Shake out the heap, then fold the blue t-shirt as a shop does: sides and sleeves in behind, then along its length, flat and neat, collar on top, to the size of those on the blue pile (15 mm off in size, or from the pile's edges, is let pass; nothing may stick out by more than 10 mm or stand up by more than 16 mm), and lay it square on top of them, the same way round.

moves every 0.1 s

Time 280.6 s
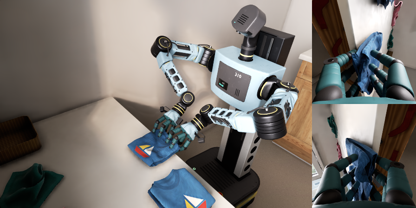C534 R511685454439553442539585536024t519480630i519520630m481517630r481482629e514610538 L526685435425553461453415475026t519521630i519479630m481481629r481518629e602620399

Rt500504500i500494499m500496499r500505499 L502502501t500497500i500507499m500504500r500496500
R502502501t500503500i500495499m500496499r500504499 L502502501t500497500i500507499m500504500r500496500
R502502502t500503499i500495499r500504499 L502502501t500497500i500507499m500504500
R502503502t500503500m500496500r500503500 L502502501t500497500m500504500r500497500
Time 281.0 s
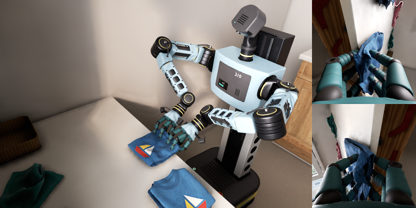C534 R512686454438553442539585536016t519483629i519515629m481514629r481486629e513610538 L526686436425553461453415475018t519517630i519483630m481486629r481514629e601621399

Ri500496500r500503500 L501502501t500497500i500506499r500497499
R502502501t500503499i500495499m500496499r500504499 L501502501t500497500i500506499m500503499r500496499
R502502501t500503499 L501502501t500497500m500503499
Rt500503500i500497500r500503500 L501502501i500506498m500503499r500496499
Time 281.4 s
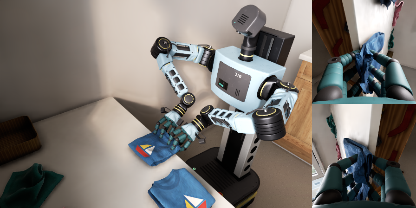C534 R512686454438553442539585536009t519486629i519512628m481510628r481489628e513611538 L526686436425553461453415475011t519514630i519487629m481488629r481512629e601621399

R501502501i500497500m500497500r500503500 L501502500t500497500i500505499m500503500
Ri500498500m500498500r500502500 L501501500i500505499m500504499
Rt500503500i500497500m500497500r500503500 Lt500497499r500496499
Rt500504499i500496499m500496499r500504499 Li500505499m500504499r500495499
hold
Rt500504499
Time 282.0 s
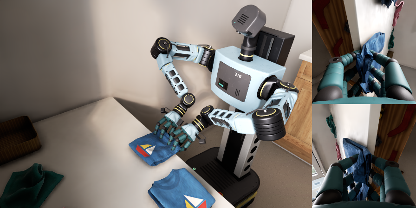C534 R512687454438553442539585536008t519487630i519511629m481510629r481490629e513611537 L527687436425553461453415475008t519512630i519488629m481489629r481511629e601621399

Rm500496499 Lm500504499
hold
Ri500495499r500504499
hold
Rt500504499
Rm500495499r500505499
Rm500495498
Rt500505498
Ri500494498r500505498
hold
hold
hold
hold
hold
hold
hold
hold
hold
hold
hold
hold
hold
hold
hold
hold
hold
hold
hold
hold
hold
hold
hold
hold
hold
hold
hold
hold
hold
hold
Lt500497500
hold
Lt500497499
Li500506499m500505499r500494499
Lt500497499
Li500506498m500505498r500494498
hold
Li500507498m500506498
Lr500494498
hold
Lt500496499
hold
hold
Lr500493498
hold
hold
hold
Lr500493497
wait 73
R500499501 L500500500
R501499501 L500499500
R501496501 L501497500
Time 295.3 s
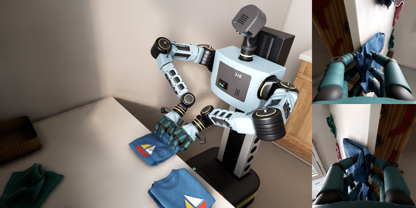C534 R512687455438553442539585536007t519488630i519511630m481510630r481490630e513611538 L527687436425553461453415475006t519511630i519489630m481489630r481511630e601621399

R502493501 L501493501
R502487501501500500500 L501487501500500499500
R501482501501500499500m500494498r500506498 L501482501501500498500m500506498e505487498
R499476500503500497500t500506498i500493497m500493497r500507497 L500477500503500496500t500495498i500507497m500507497r500492497e508482498
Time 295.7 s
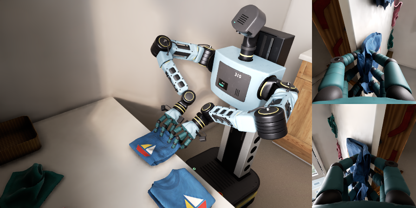C534 R513683455439554442539584537006t519488630i519510630m481509630r481490630e513609539 L527683436425554461452416475005t519511631i519490630m481490630r481510630e602619398

R498473499504500494500i500492497m500491497r500508497e506476512 L499473499504500495500t500494498i500508497m500508497r500491497
R497468498506500493500t500507497i500491496m500490496r500509496 L496468497505500493500i500510496m500509496r500490496
R495465496506500491500t500508497i500490496m500489495r500511495 L494465496506500492500t500493497i500511495m500510495r500489495
R492463494507500491500t500509497i500488495m500488495r500512495 L492463494507500491500t500492497i500512495m500512495r500487495
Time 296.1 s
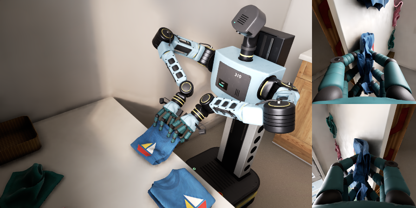C534 R511672454444563446547578543005t519489630i519510630m481509630r481491630e516601544 L526672435430563465445422469005t519511630i519490630m481490630r481510630e606612397

R490463492507500490500t500509496i500487494m500487493r500513494 L490463492507500491500t500491496i500513494m500513494r500486494
R487463490507500490500t500510496i500486494m500485493r500514494e510479507 L487464490508500490500i500514494m500514494r500486493
R485464489508500489500t500511495i500484493m500484492r500516493 L485464489508500489500t500491496
R483465487508500489500t500512495i500483492m500483491r500517492 L483465488508500489500
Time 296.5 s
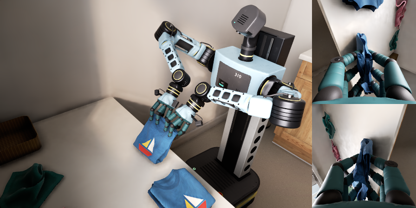C534 R507662451451572452554569548004t519489630i519510630m481509630r481491630e519593547 L522662432438572470438431463004t519511630i519490630m481490630r481509630e610607397

R483466486507500490500t500513494i500482491m500481490r500518491 L483466487508500490500e500487505
R482469486507500490500i500481490m500480489r500519490 L482469486508500491500
R482471486507500491500t500514493i500480489m500479488r500520489 L482471486507500491500
R483474487506500491500t500515493i500478489m500478488r500521489 L482473487506500492500
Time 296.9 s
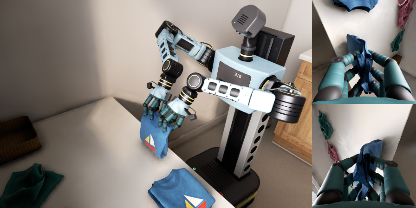C534 R501651446460582459562557554004t519490630i519510630m481509630r481491629e520592544 L516651428447581477430442457004t519510630i519490630m481490630r481509630e610603399

R484477488505500492500i500477488m500477487r500522488 L484476488505500493500
R487480490504500494500t500516492i500477487m500476486r500523487 L486480490505500495500
R490484493503500496500i500476486m500475486 L490484492504500496500
R493487495502500498500t500517492i500475486m500475485r500524486 L493488494502500497500
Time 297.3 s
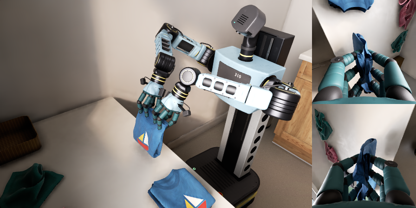C534 R496644442468587464566548557004t519490630i519510630m481509630r481492629e520593539 L510644423453587483426451454004t519510630i519490630m481490630r481509630e606602401

R496491497501500498500i500475485m500474484 L496491496501500498500
R498495499t500517491i500474485r500525485 L498494499
Rt500518491i500474484m500473483
Ri500473484m500472483r500526484
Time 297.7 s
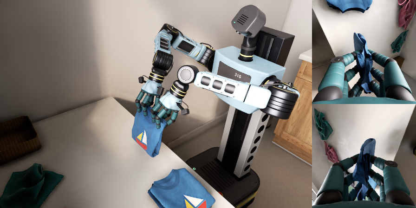C534 R495642441469588465567547558003t519490630i519510630m481509630r481492629e521594537 L509642423455588484425453454004t519510630i519490630m481490630r481509630e605601402

R501499501t500518490i500472483m500472482
Rt500519490m500471482r500527483
Ri500471482m500471481
Rm500470480r500528482
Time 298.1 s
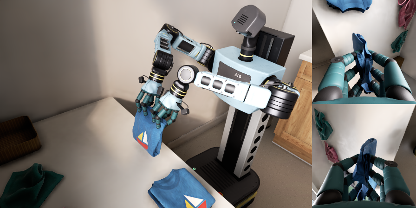C534 R495642441469588465567547558003t519490630i519510630m481509630r481492629e521594537 L509642423455588484425453454004t519510630i519490630m481490630r481509630e605601402

Rt500520489i500470481
hold
hold
hold
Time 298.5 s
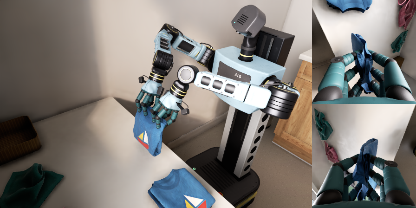C534 R495642441469588464567547558003t519490630i519510630m481509630r481492629e521594537 L509642423455588484425453454004t519510630i519490630m481490630r481509630e605601402

hold
hold
hold
hold
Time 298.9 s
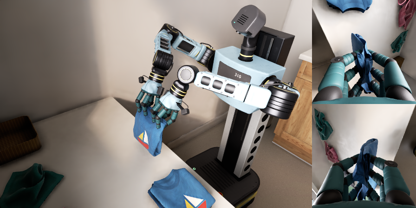C534 R495642441469588465567547558003t519490630i519510630m481509630r481492629e521594537 L509642423455588484425453454004t519510630i519490630m481490630r481509630e605601402

hold
hold
hold
hold
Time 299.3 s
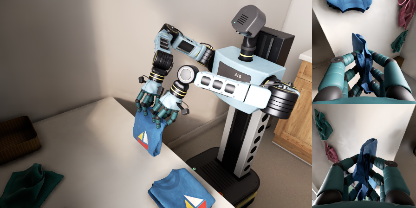C534 R495642441469588465567547558003t519490630i519510630m481509630r481492629e521594537 L509642423455588484425453454004t519510630i519490630m481490630r481509630e605601402

hold
hold
hold
hold
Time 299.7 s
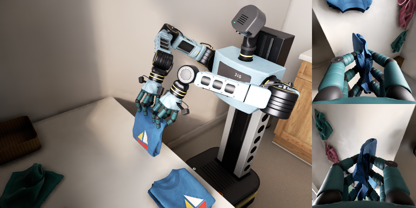C534 R495642441469588465567547558003t519490630i519510630m481509630r481492629e521594537 L509642423455588484425453454004t519510630i519490630m481490630r481509630e605601402

hold
hold
hold
R501497501 L501497500
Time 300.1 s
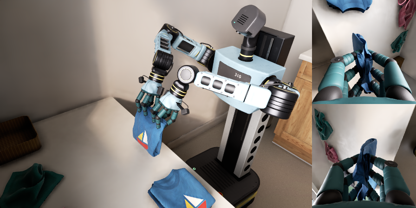C534 R495642441469588465567547558003t519490630i519510630m481509630r481492629e521594537 L509642423455588484425453454004t519510630i519490630m481490630r481509630e605601402

R501491501e501491498 L501491500e499491501
R501481500e501482498 L501481500e499482501
R501472500e501475498 L501472501e499474501
R501467501e501473498 L501468501e498472501
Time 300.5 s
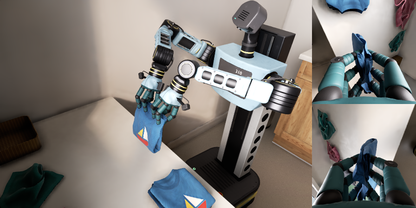C534 R495636441469588464567547558003t519490630i519510630m481509630r481492629e521589537 L509636423455588484425453454004t519510630i519490630m481490630r481509630e605597402

R501468501e500473498 L501469501e498473501
R501470501e500473498 L501470501e498473501
R501472501e500474498 L501472501e499473501
R501474501e500475498 L501474501e499475501
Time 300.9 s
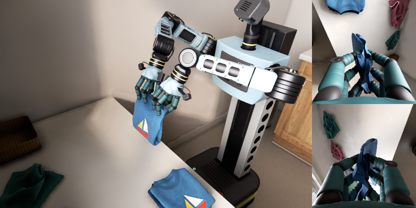C534 R495626441469588465567547558003t519490630i519510630m481509630r481492629e521579537 L509626423455588484425453454004t519510630i519490630m481490630r481509630e605587403

R501477501e499477498 L501477500e499477500
R501485501e498481498 L501484500e498482499
Le499489499
L501498501
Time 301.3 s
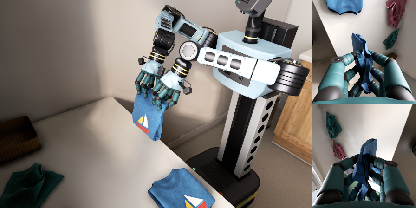C534 R495621441469588465567547558003t519490630i519510630m481509630r481492629e521572537 L509621423455588484425453454004t519510630i519490630m481490630r481509630e605580402

hold
hold
R501498501
hold
B501500501
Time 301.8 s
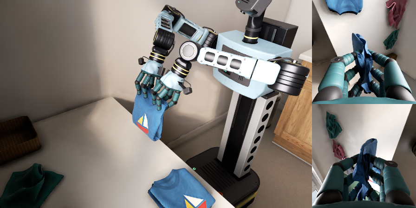C534 R495621441469588464567547558003t519490630i519510630m481509630r481492629e521572537 L509621423455588484425453454004t519510630i519490630m481490630r481509630e605580402

B503497506
B507493516
B512487528
B518483539
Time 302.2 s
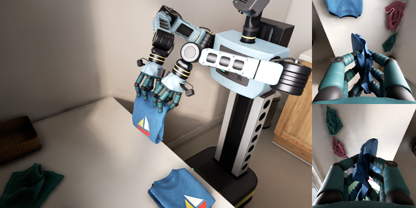C534 R495621437470588463564547560003t519490630i519510630m481509630r481492629e516572534 L510621419455588482427452451004t519510630i519490630m481490630r481509630e606580402

B523478549
B527475558
B531471566
B534469572
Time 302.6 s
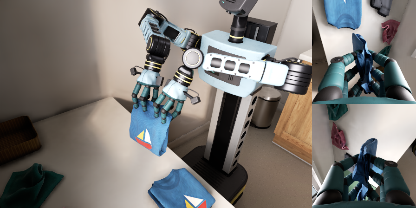C534 R494621417478588458552547571003t519490630i519510630m481509630r481492629e500572518 L512621402460588474438453438004t519510630i519490630m481490630r481509630e609580403

B537467577
B539466581
B540465583
B539465583
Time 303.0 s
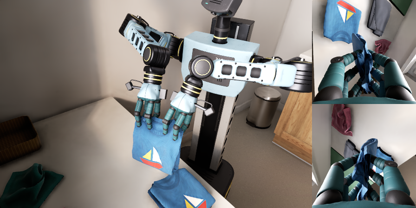C534 R498621395487588455537547580003t519490630i519510630m481509630r481492629e481572493 L519621384466588466451453427004t519510630i519490630m481490630r481509630e614580405

B539466581
B537467578
B535468574
B532471568
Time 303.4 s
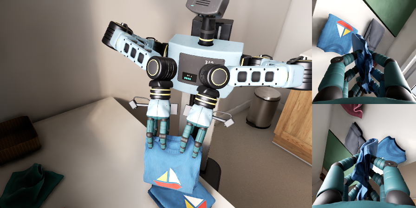C534 R509621370498588453516547587003t519490630i519510630m481509630r481492629e469572464 L532621364475588459471453417004t519510630i519490630m481490630r481509630e618580409

B529474561
B524477552
B519481542
B514486531
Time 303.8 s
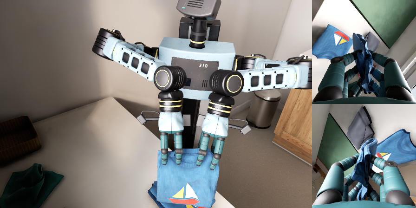C534 R518621357505588453503547588003t519490630i519510630m481509630r481492629e465572443 L541621355481588456483453414004t519510630i519490630m481490630r481509630e621580412

B509491520
B504496510
hold
hold
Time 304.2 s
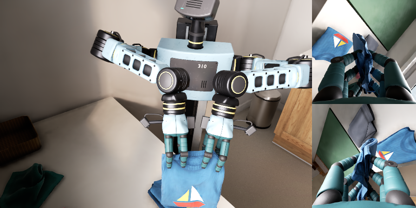C534 R520621355506588453501547588003t519490630i519510630m481509630r481492629e464572437 L543621354483588455486453413004t519510630i519490630m481490630r481509630e621580412

hold
hold
hold
hold
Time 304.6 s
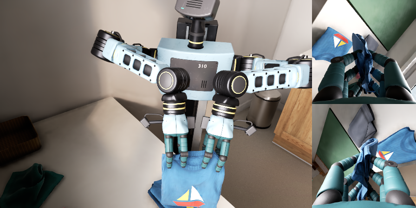C534 R520621355506588453501547588003t519490630i519510630m481509630r481492629e464572437 L543621353483588455486453413004t519510630i519490630m481490630r481509630e621580412

hold
hold
hold
hold
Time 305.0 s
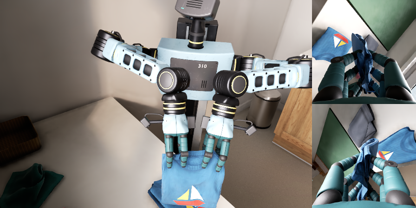C534 R520621355506588453501547588003t519490630i519510630m481509630r481492629e464572437 L543621354483588455486453413004t519510630i519490630m481490630r481509630e621580412

hold
hold
hold
hold
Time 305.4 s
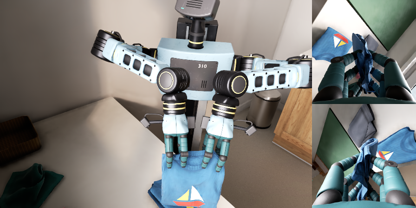C534 R520621355506588453501547588003t519490630i519510630m481509630r481492629e464572437 L543621353483588455486453413004t519510630i519490630m481490630r481509630e621580412

hold
hold
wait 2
R501501501500498500500 L501501503500498500500
R503503500500496501500 L503502504500495500500
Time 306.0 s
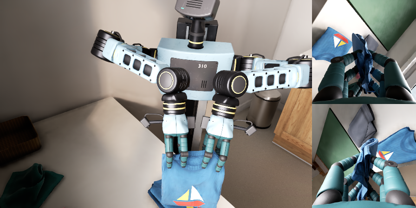C534 R520621355506588453500547588003t519490630i519510630m481509630r481492629e464572437 L543621354483588455486453413004t519510630i519490630m481490630r481509630e621580412

R504505499500493501500 L504504505500493500500
R505506499500492500500 L505505505500492500500
R505507499500490500500 L505507506500491500500
R506507498500490500500 L506507506500490500500
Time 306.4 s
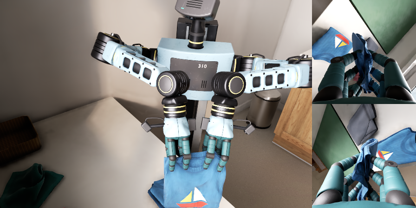C534 R521623354510588454493547588003t519490629i519510630m481509630r481492629e464574436 L545623355487588454494453412004t519510630i519490630m481490630r481509630e622580412

R506508498500489500500 L506508507500489500500
R507508498499488500500 L506509507500488500500
R507509498499488500500 L506509508500488500500
R508510498499487500500 L506509508500487500500
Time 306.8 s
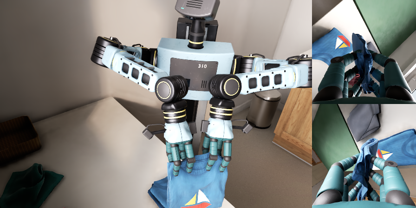C534 R524626353516588456481547586003t519490629i519510630m481509630r481492629e464577435 L547626357493588452506453412004t519510630i519490630m481490630r481509630e622579413

R508510497500487500500 L506509508500487500500
R509510497500487500500 L506509508500487500500
R509509497500487500500 L506510508500487500500
R509509498500487500500 L506510508501487500500
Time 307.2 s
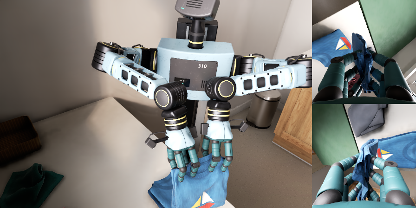C534 R527630352522588459468547583003t520490629i519510630m481509630r481492629e464581433 L549630359500588452519453414004t519510630i519490630m481490630r481509630e621579412

R509509498500487500500 L505509507501487500500
R509509498500488500500 L505509507500488500500
R509509498499488500500 L504509507500489499500
R508509499499489499500 L504508506500489500500
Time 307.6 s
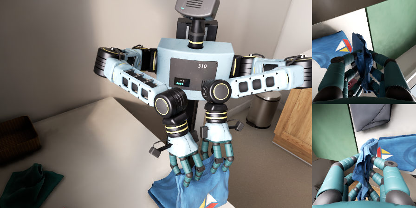C534 R530633351528588463457546577003t520491629i519510630m481509630r481492629e466584431 L551633361507588453531453417004t519510630i519490630m481490630r481509630e620579412

R508507499499490499500 L504507506500490500500
R507507499500491500500 L504507505500490500500
R507505499500491500500 L503506505500492500500
R506505499500492500500 L503505504500493500500
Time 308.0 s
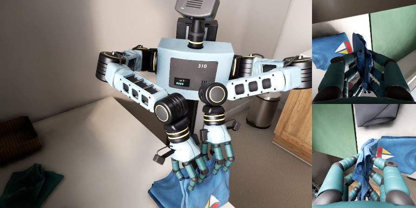C534 R533636350532588466448547572003t520491629i519510630m481509630r481492629e467587429 L552636363512588454540453421004t519510630i519490630m481490630r481509630e618580411

L502503503500495500500
R501501501
L500500502
hold
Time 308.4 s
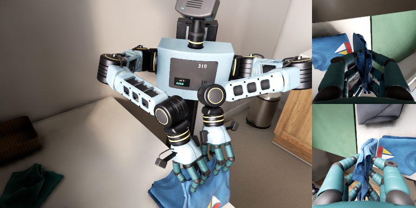C534 R534637350534588467445547569003t520491629i519510630m481509630r481492629e468589429 L553636363514588454544453423004t519510630i519490630m481490630r481509630e618580411

hold
hold
hold
R500500502 L499499502
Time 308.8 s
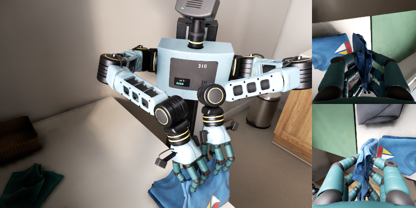C534 R534637350534588467445547569003t520491629i519510630m481509630r481492629e468589429 L553636363514588454544453423004t519510630i519490630m481490630r481509630e618580411

R499500504 L498500504
R497501506 L497501507
R495502508 L495503509
R493505510500500501500 L494505510
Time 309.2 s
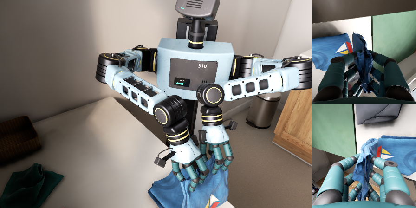C534 R533637351534588467445547569003t520491629i519510630m481509630r481492629e466588429 L552637365514588454544453423004t519510630i519490630m481490630r481509630e617580411

R493507511 L493507510
R493509511 L494509510
R494510510 L494510510
R493510510 L494510510e493500499
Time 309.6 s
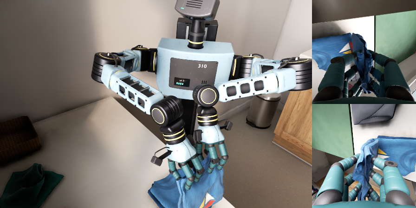C534 R531640354533588467445547570003t520491629i519510630m481509630r481492629e462589431 L550640368514588454544453423004t519510630i519490630m481490630r481509630e615581411

R493510511 L493510511
R491510513499499499500 L491509513499500499500
R489510515498499499500 L489509516498500499500
R487510517497500498500 L488510518497500498500
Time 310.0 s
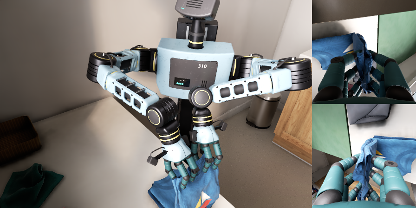C534 R528644358534588466445548569003t520491629i519510630m481509630r481492629e457589433 L547643371515587453543452424004t519510630i519490630m481490630r481509630e612580410

R486511519496500497500 L486511519496500497500
R485512521494500496500 L486513520494500496500
R485514521492500495500e470504521 L485514521492500495500
R485516521490499493500e470505523 L485515521490500493500
